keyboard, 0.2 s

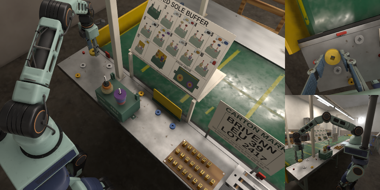R -280 990 994, 0 100 1, 69 1 -72, 48. Base. Camera 1060, 0 82 57, 100 0 0

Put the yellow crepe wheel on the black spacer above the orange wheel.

> d12 r28 s36 q4 x10
